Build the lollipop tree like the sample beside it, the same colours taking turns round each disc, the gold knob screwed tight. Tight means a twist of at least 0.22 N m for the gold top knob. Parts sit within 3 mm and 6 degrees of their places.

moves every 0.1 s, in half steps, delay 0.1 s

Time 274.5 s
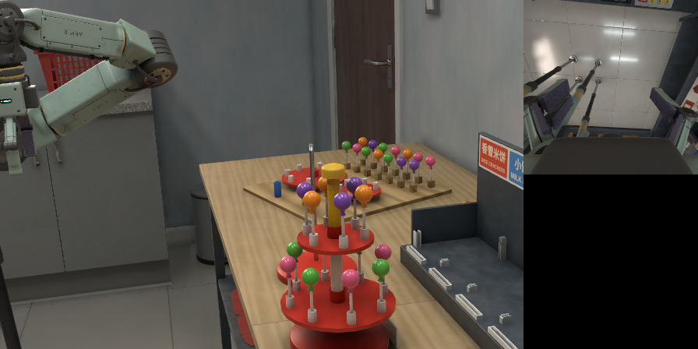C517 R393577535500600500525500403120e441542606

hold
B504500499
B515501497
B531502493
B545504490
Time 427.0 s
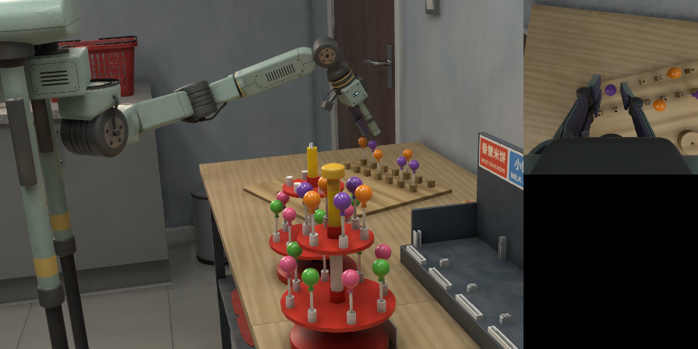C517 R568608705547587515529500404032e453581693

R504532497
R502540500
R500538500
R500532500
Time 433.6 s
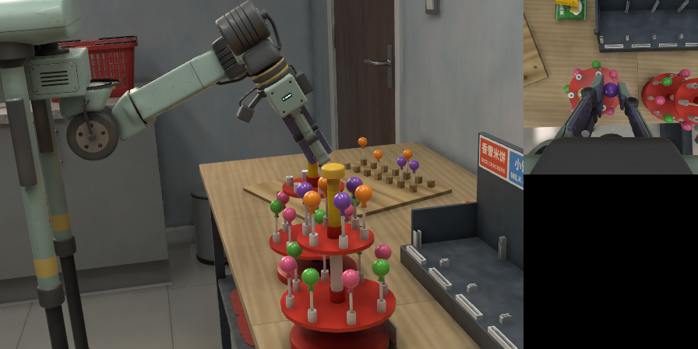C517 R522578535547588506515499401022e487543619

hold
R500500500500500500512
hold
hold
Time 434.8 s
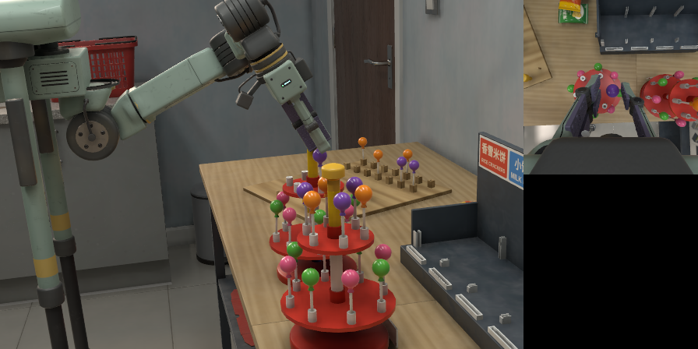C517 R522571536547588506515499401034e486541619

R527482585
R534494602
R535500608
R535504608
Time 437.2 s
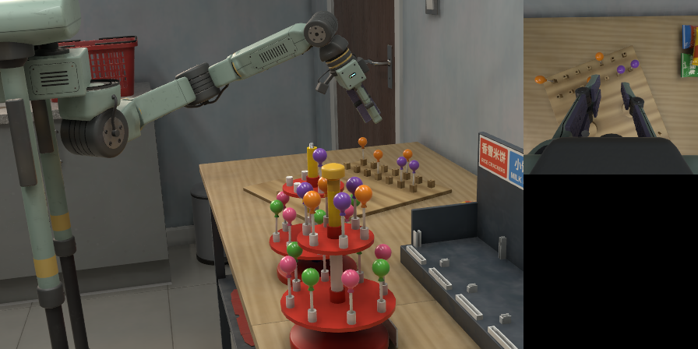C517 R564591667548587508516500401034e455569690

R522566563
R514566540e495544507
R505554517
R500534502
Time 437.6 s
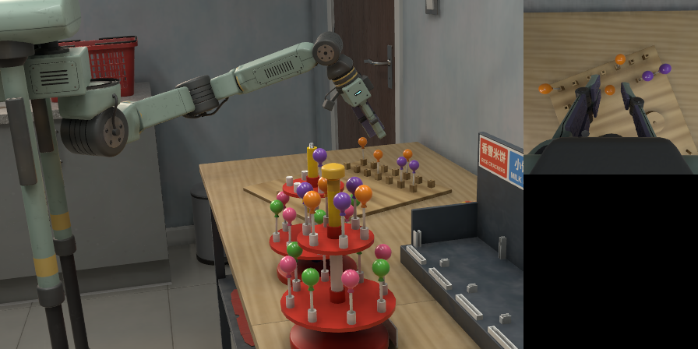C517 R568603679548587508516500401034e454577692

R500516498
R500504498
hold
hold
hold
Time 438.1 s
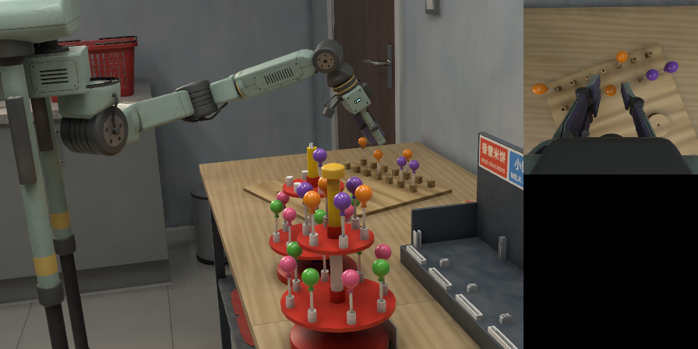C517 R568608679549587508516500401034e453580692

R500494500500500500503
hold
R500500500
R502514498
R502526500500498498500
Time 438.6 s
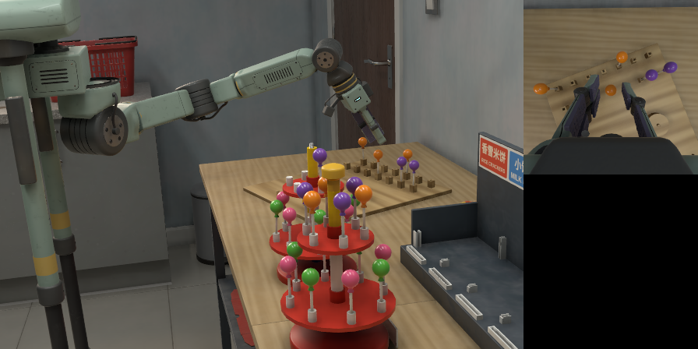C517 R568607679549587508516500401037e453580692

R500536500
R500538500
R500536500
R500528500
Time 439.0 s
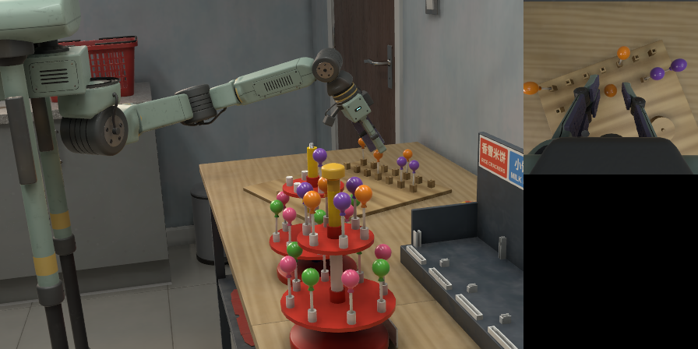C517 R568614679550586508517500401037e453583693

R500514500
hold
R498500500
hold
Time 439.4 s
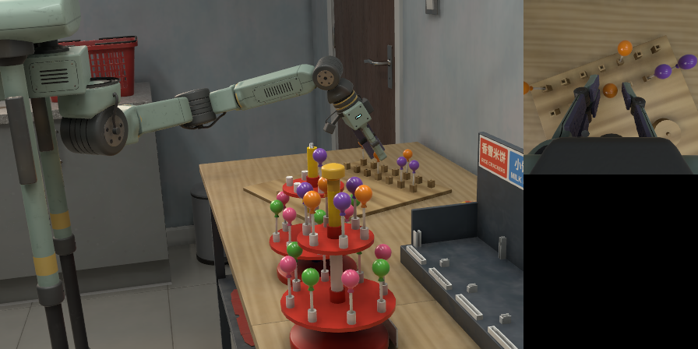C517 R568617679550586508517500401037e452585693

R500500500500500500481
hold
hold
hold
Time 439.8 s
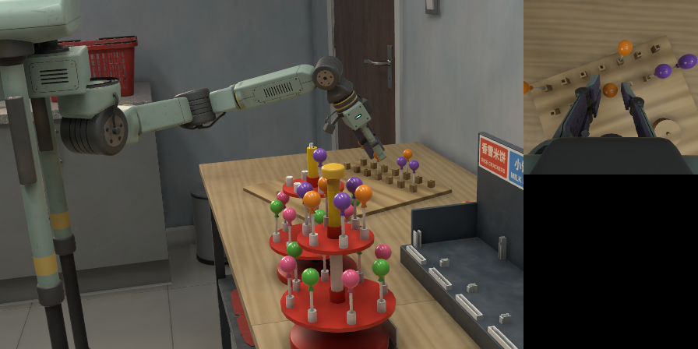C517 R568617679550586508517500401031e452585693

hold
hold
R500496500500500500495
R500480500
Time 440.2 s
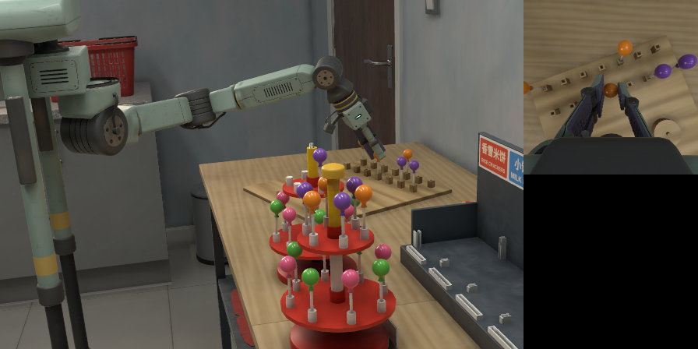C517 R568617679550586508517500401022e452585693

R500460500
R497440490
R492428477
R486426450e513466492
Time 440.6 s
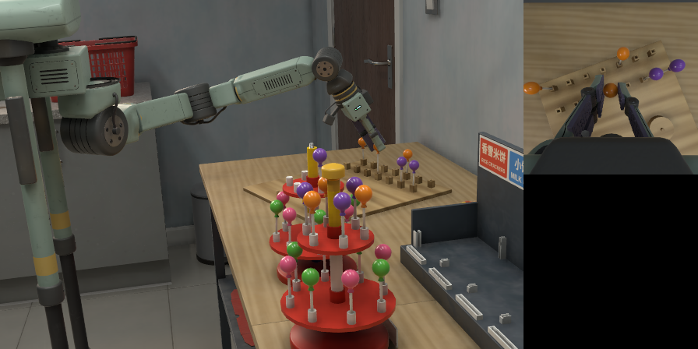C517 R568610678550586508517500401022e453581693

R481430426
R476440413
R474444407
R473452403
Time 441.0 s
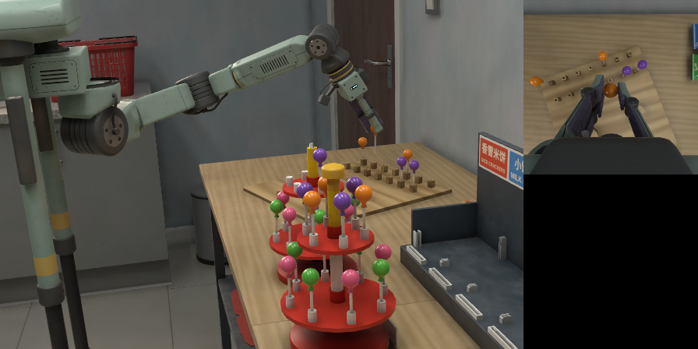C517 R564595665550586509517500401022e455573691

R473456403
R473460401500502502500
R472460399e530472473
R470462399e532474469
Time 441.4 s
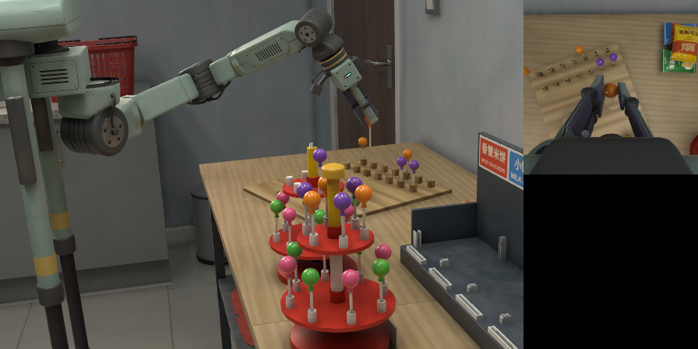C517 R559586644550586509517500401022e459566687

R470464399e533472465
R472464397
R472466397
R472468397
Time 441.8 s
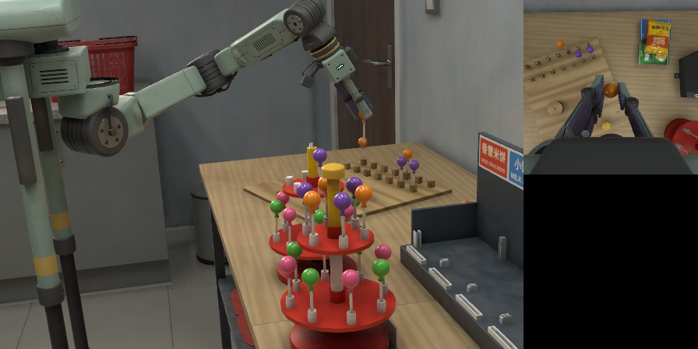C517 R552578623549586509516501401022e466560680

R472470399
R470472395498502500500
R470474399e535474440
R470474395e536474434
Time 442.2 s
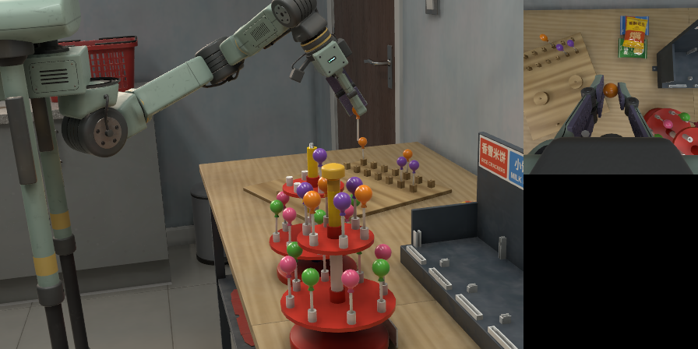C517 R546572602549587508516500401022e473552669

R472476395e533472428
R472476397e529470425
R470478395500502500500
R469480393
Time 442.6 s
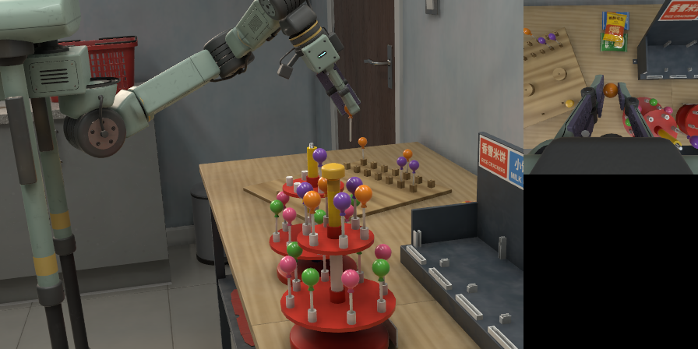C517 R540566580549587508516500401022e480546654

R470482395
R472488397
R472492397
R474504413e511496427
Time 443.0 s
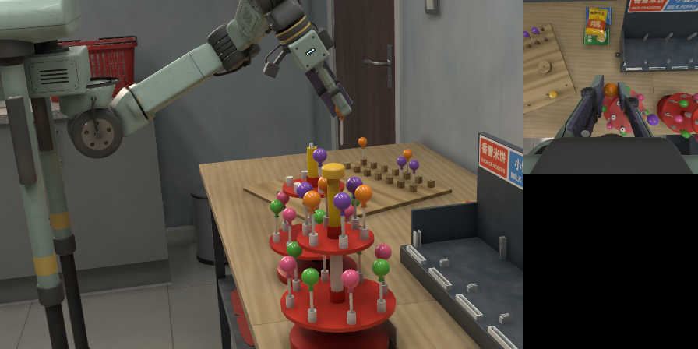C517 R534563557549587508515500401022e484540635

R480516432e512506446
R490530463
R498534486
R500524500
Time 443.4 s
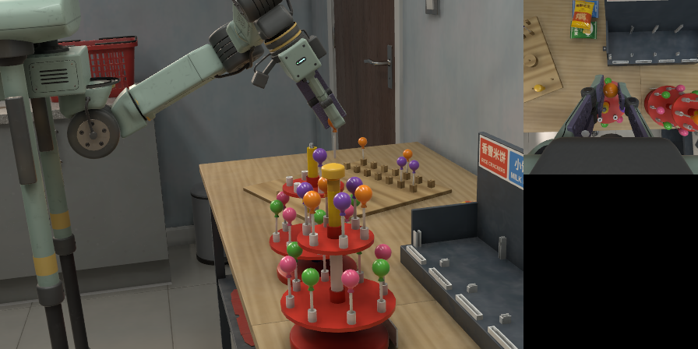C517 R530565543549587508515500401022e486540623

hold
hold
hold
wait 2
R500502500
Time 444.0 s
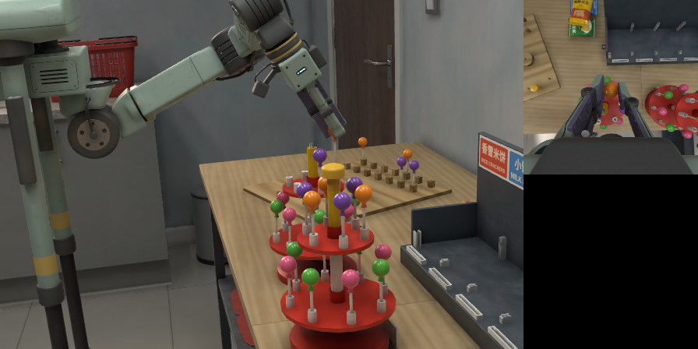C517 R530568543549587507515500401022e486541624

R500504500
R500504500
hold
hold
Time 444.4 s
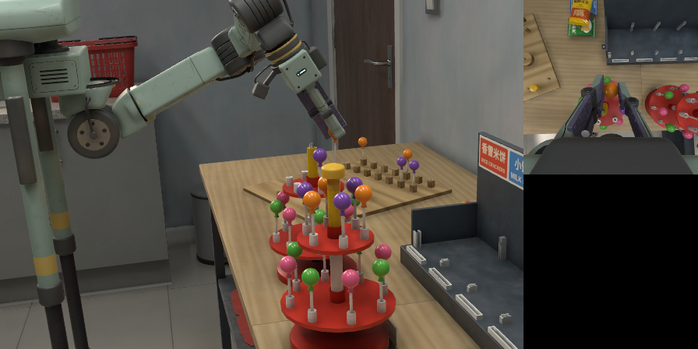C517 R530569543549587507515500401022e487541624

R498512498501500496500
R495522497503500493500
R496528499
R498526500
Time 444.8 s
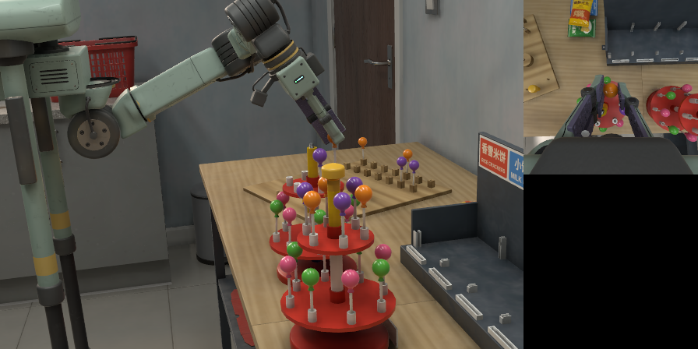C517 R529572542552585508515501401022e487542624

R500526500500500500500
R500522500
R500514500
hold
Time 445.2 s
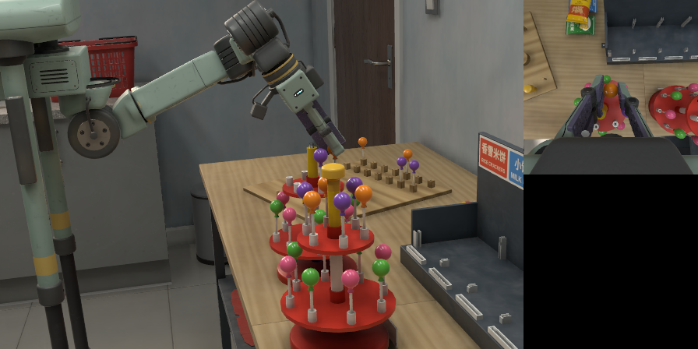C517 R529577542552585509515501401022e488544625

hold
hold
R500500500500500500512
hold
hold
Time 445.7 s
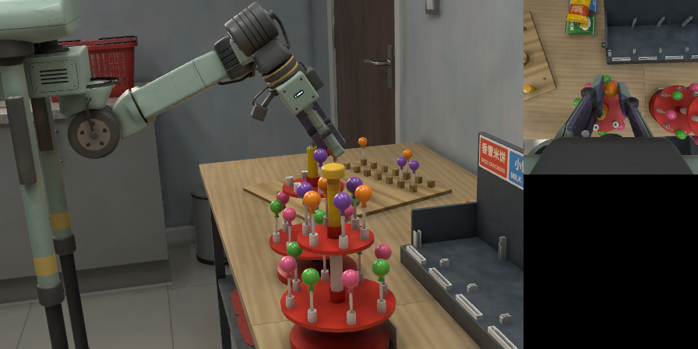C517 R529577542552585509515501401024e488544625

hold
hold
hold
R500488500
R500468500
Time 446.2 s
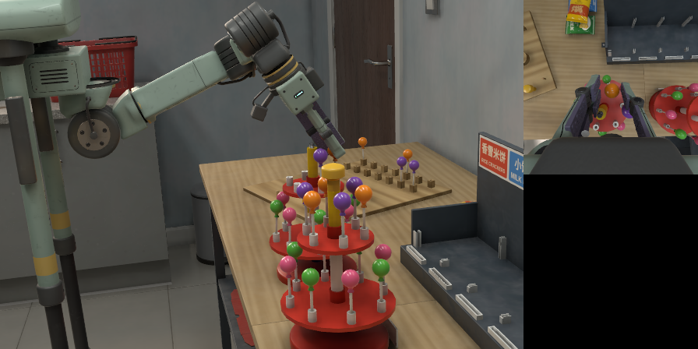C517 R529577542552585509515501401034e488544625

R503456508
R510458523
R522470549e494498539
R534482578e492508566
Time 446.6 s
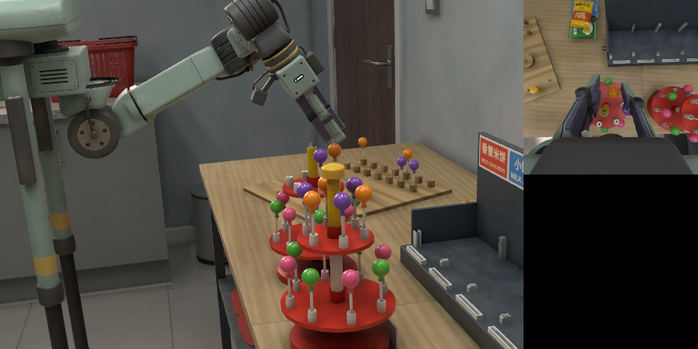C517 R530570544552585508515501401034e486541626

R543492599500502500500e490514580
R544500601
R544504603
R544508603
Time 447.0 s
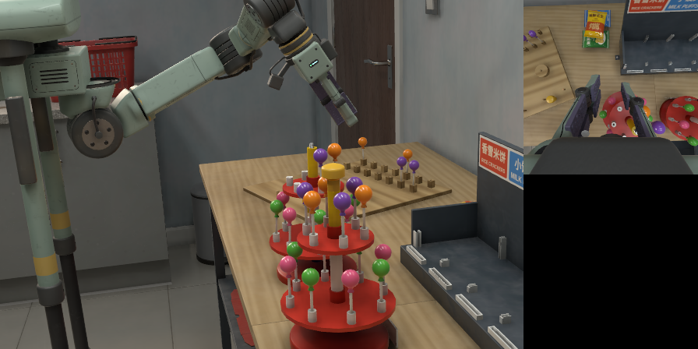C517 R538567563552585508514501401034e484543641

R544510604500500502500
R543512599
R544514601e479532562
R544516601500500500500e477532560
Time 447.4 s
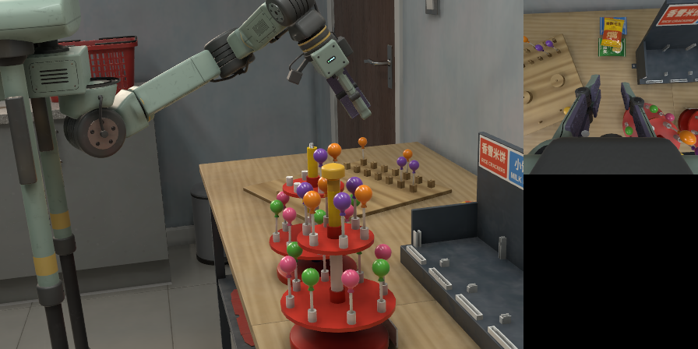C517 R547569584551585508514501401034e479547657

R544518601e476530554
R544518603500500500500
R542518601
R544520603500500500500
